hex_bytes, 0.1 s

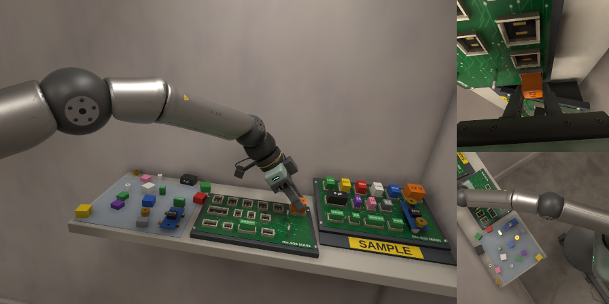R 200 355 580, 63 77 -11, 17 0 99, 29. Base. Camera 401, 2 37 93, 100 -6 0

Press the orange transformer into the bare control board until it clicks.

80080080080080080099A800800800
